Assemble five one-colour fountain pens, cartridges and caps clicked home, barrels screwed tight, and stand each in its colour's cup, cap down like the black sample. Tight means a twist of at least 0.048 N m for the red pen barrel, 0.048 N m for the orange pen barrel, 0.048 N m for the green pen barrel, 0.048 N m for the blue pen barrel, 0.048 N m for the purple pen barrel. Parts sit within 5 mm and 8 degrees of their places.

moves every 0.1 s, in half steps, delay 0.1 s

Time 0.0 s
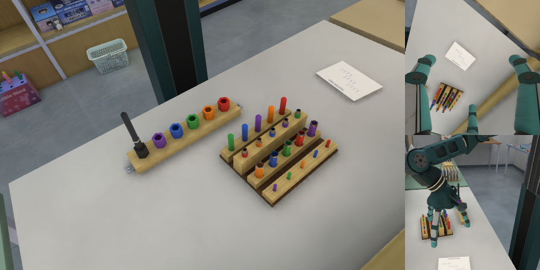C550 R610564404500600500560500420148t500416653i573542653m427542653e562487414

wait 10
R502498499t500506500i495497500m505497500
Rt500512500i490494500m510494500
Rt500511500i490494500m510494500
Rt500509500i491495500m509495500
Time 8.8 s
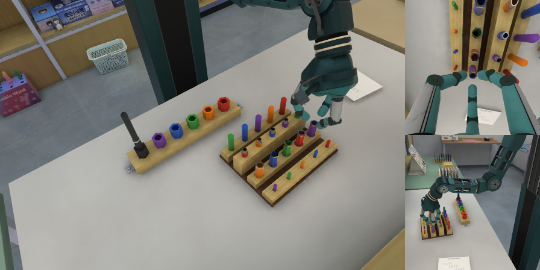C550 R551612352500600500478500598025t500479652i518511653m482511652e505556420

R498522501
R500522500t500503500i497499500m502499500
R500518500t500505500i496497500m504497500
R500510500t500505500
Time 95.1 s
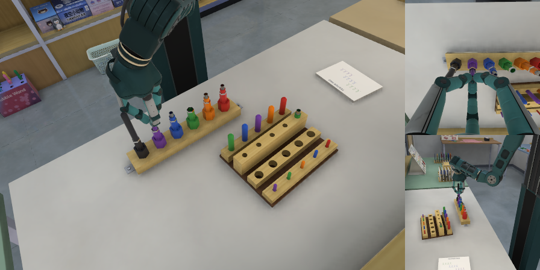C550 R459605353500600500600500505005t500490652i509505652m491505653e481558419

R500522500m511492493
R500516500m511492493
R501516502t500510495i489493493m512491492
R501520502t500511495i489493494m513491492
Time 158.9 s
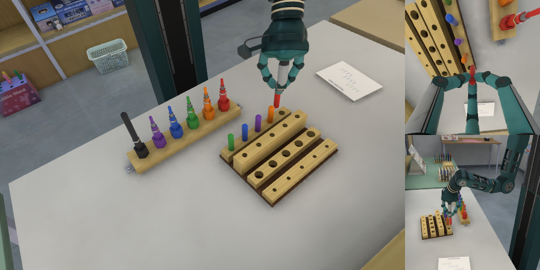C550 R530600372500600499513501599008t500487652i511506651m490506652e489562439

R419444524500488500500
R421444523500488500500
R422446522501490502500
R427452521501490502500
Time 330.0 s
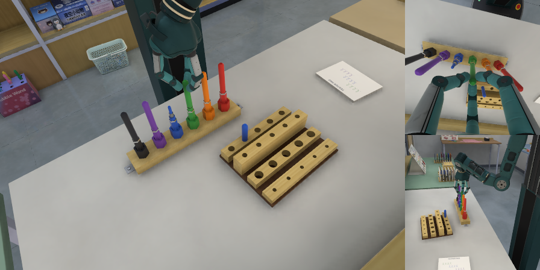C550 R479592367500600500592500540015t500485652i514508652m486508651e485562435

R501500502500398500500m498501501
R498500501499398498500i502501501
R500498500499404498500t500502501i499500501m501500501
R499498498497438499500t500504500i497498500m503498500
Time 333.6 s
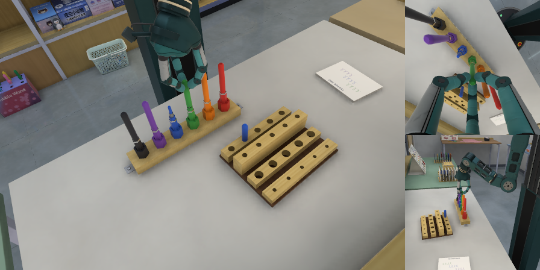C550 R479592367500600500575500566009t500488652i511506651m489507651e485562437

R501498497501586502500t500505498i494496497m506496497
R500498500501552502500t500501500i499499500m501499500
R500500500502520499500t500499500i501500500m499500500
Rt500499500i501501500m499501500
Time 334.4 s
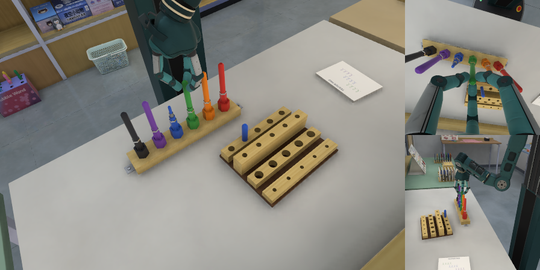C550 R479592367500600500590500544015t500484652i514508651m486508652e485562435

R501498502500398500500t500498501i502501501m498501501
R498500501499398498500i502501501
R499500498497412499500t500504500i498499501m503498501
R499500498497448499500i496498500
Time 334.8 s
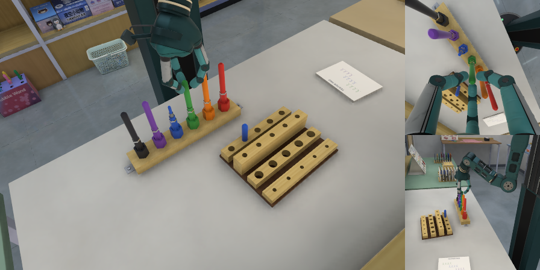C550 R479592367500600501536499593020t500482653i516509652m484509653e483562443

R500500500498480501500t500504498i496498498m504498498
Rt500501500i499499500m502499500
R501500502500516500500t500502499i497498498m504498498
R500500500500554500500t500507497i491495495m510494495
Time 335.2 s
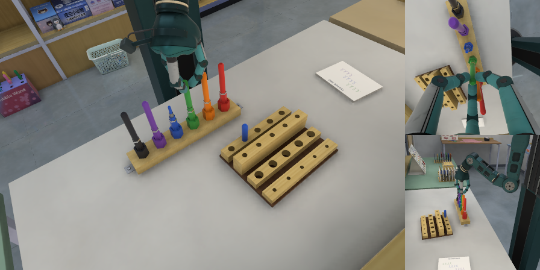C550 R479592367500600500522500597013t500486652i513508652m487507652e483562444

R500500500500586500500t500512494i484491491m516491490
R500498500500600500500t500512494i484491491m516491490
R500498500500602500500m515491491
R501500497500604500500i486492492
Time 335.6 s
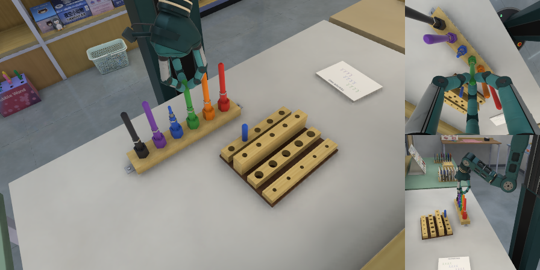C550 R479592367500600500575500567009t500488651i511506651m489506651e485562437

R501500497500588500500t500507497i492495496m509495495
R502498499501552502500t500501499i498499499m502499499
R500498500501520502500t500499500i501500500m499500500
Rt500499500i501501500m499501500
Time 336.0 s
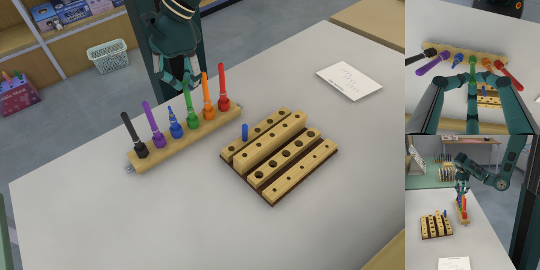C550 R479592367500600500598501521010t500487652i512507652m488507652e486561430

R500500500502484499500t500498500i501501500m498501500
R500500500502446499500t500498500i502501500
R500500500500412500500t500498500m498501500
R499500503499398498500t500498500m498501500
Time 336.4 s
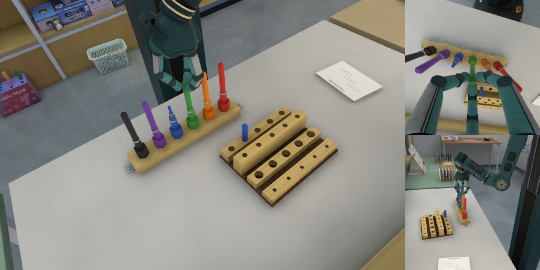C550 R479592367500600501590500544015t500484652i514508652m486508652e485562435

R499500503499398498500t500498500i502501500m498501500
R500500500497398499500t500498500m498501500
R500500500497414499500t500503501i497498501m503498501
R500500500498448501500i497498501
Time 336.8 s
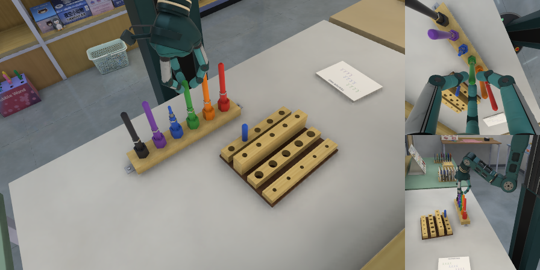C550 R479592367500600500536500593019t500482652i515509652m484509652e483562443

R499500498500480500500t500504500
Rt500504498i495497497m505497497
R500500500t500501500i499499500m501499500
Rm501500500
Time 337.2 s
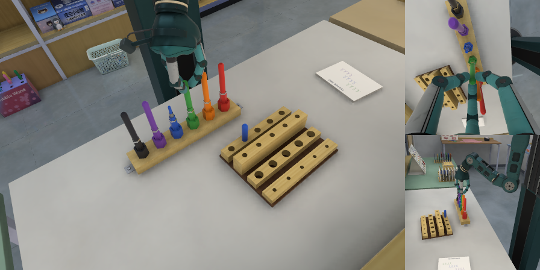C550 R479592367500600500521500598011t500486652i512507652m488507652e483562444

Rt500501500i498499499m503499499
Rt500505497i493496496m507496496
R500500500500526500500m507496496
R500500500500566500500t500503498i495497497m505497497
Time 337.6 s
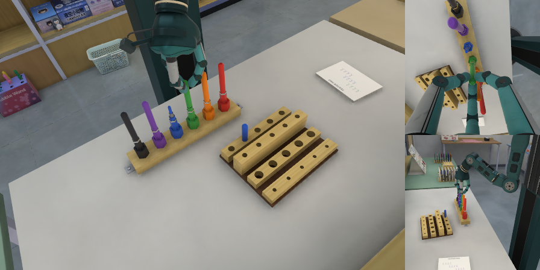C550 R479592367500600500529500596010t500487652i512507652m489507652e483562444

R500500500500592500500t500504498i494497497m506497497
R502500499500600500500t500506497i492495495m509495495
R502500499501602502500t500508496i490494494m510494494
R502500499501602502500i490494495
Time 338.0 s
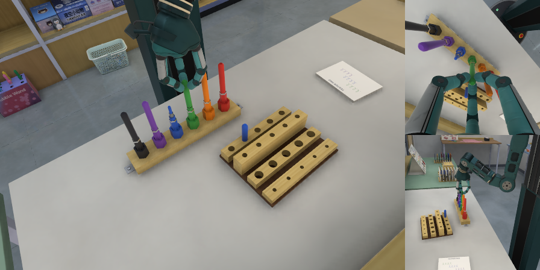C550 R479592367500600500584500555009t500487651i511506651m489506652e485562436

R499498498500578500500t500503499i496497498m505497498
R499498498500540500500t500499500i501500500m500500501
R500500500501514502500t500499500m499501500
Rt500498500i502501500m498501500
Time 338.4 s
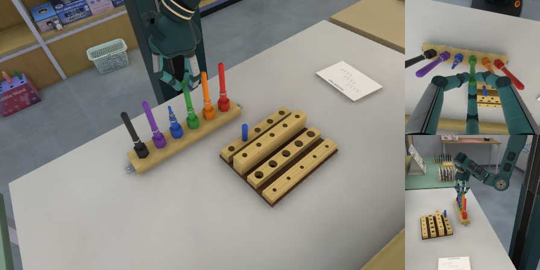C550 R479592367500600500598500520012t500485652i512507652m488507653e486561430

R500500500500474500500t500498500i502501500
R500500500502432499500t500497500i503501500m497502500
R500500500500406500500m497502500
R498500501499398498500i502501500
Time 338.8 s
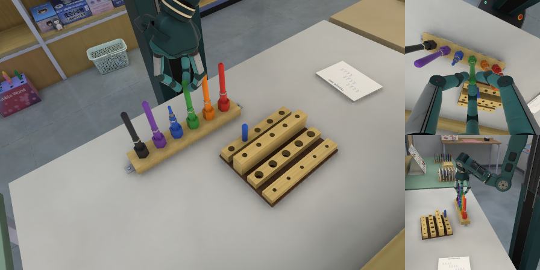C550 R479592367500600501582500557018t500482652i515509652m485509652e485562436

R499498503499398498500t500499500
R501498502497398499500t500499501m501500500
R502500499497424499500t500504501i497498501m504498500
R499500498498460501500
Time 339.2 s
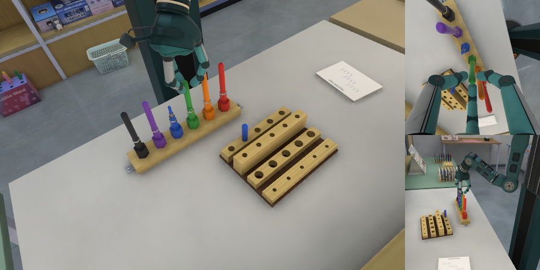C550 R480592367500600500527500596019t500482653i515509652m485509653e483562444

Rt500504500i496498500
Rt500505498i494497497m506497497
R500500500500526500500t500501500i499499500m501499500
R501500502500566500500
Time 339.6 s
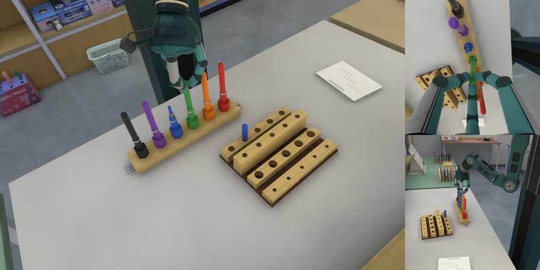C550 R479592367500600500528500596011t500486653i512507652m488507652e483562444

R501500502500594500500
R500502500500602500500t500501499i498499499
R501502497500602500500
R501500497500602500500
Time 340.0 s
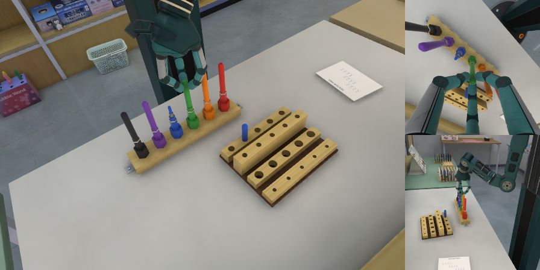C550 R479592367500600500584500554012t500486653i512507653m488507653e485562436

R499498498500578500500t500495499i504502499m496502499
R500500500500540500500t500494499i505503499m495503499
Rt500495500
R500500500503502501500t500498501
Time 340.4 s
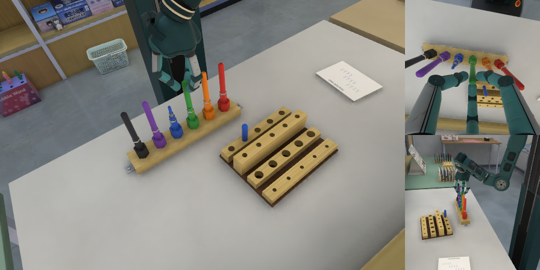C550 R479592367500600499598500520022t500480652i516509652m484509652e486561431

R500498500503474501500t500500501i501500501m500500501
R502500499500434500500
R500500500499406498500
R499500503499398498500
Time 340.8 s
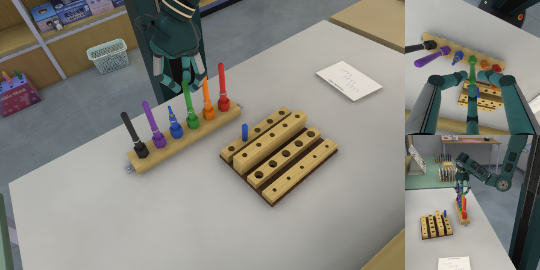C550 R480592367500600501582499557023t500480653i517510653m483510653e485562436

R499498503500398500500
R500500500498398501500t500501500i499500500m501499500
R501500497497422499500t500506500i495497500m505497500
R499500498497460499500
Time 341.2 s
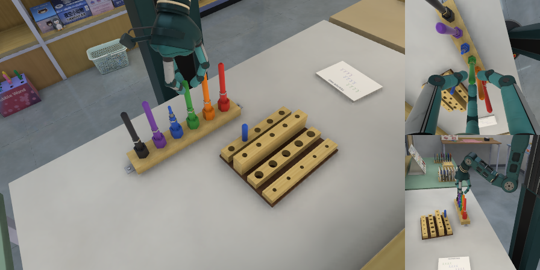C550 R479592367500600500527500596019t500482653i516509653m485509653e483562444

Rt500502499i498499499m502499499
R501500502500498500500t500506497i493496496m508496496
R501500502500526500500t500501500i498499500m501499500
R500500500500566500500t500503499i496498498m504498498
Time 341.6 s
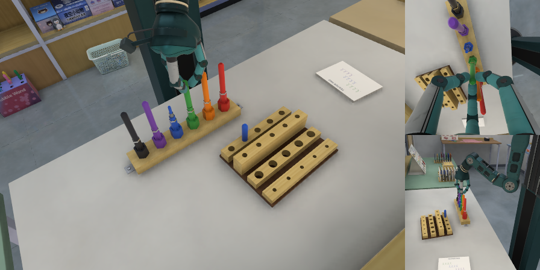C550 R479592367500600500528500596011t500486652i513507652m488507652e483562444

R500500500500594500500t500508496i490494494m510494494
R500500500500602500500t500512493i484491490m516491490
R501500497500602500500t500510495i487492492m514492492
R501500497500600500500
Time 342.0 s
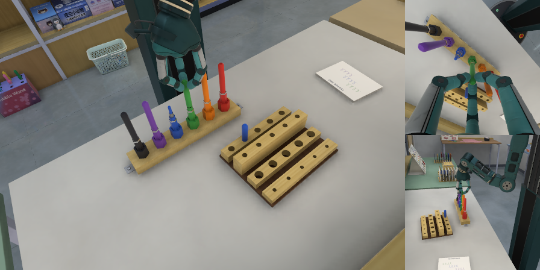C550 R479592367500600500584500554009t500487651i512507651m490506651e485562436

R500498500500578500500t500505498i494496497m506497497
R500498500501540502500t500499500i500500501m499500500
R500500500503512501500i501500500m499501500
R500500500502502499500t500498500i501501500m499501500
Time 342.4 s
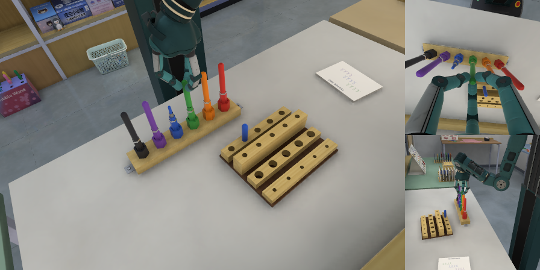C550 R479592367500600500598500520012t500485652i513507652m488507652e486561430

Ri502501499m498501499
Rt500498500
hold
R500500500500496500500t500498500i502501501m498501501
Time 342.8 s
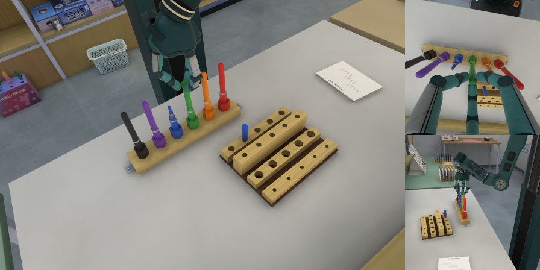C550 R479592367500600500598500520016t500483652i514508651m486508651e486561430

R500500500500462500500t500498500m497501501
R501500502500422500500i502501501
R501500502500402500500
R501500502499400498500
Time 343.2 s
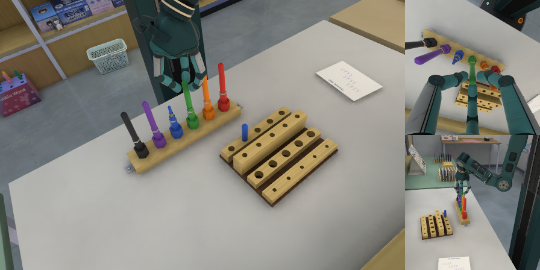C550 R480592367500600501578499562020t500482652i516509652m484509652e485562437

R498500501497398499500
R499500498497402499500t500501500i498499500m501499500
R499500498498434501500t500504500i496498500m503498500
R500500500498470501500t500504501
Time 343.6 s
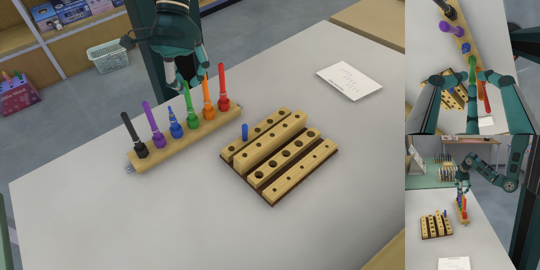C550 R479592367500600500525500597018t500483652i515509652m485509652e483562444

Rt500504501i497498500m504498501
R500500500500504500500t500503499i495497498m505497498
R498500501502538499500t500508496i488493494m512493494
R500500500502576499500t500511494i485491491m514492491
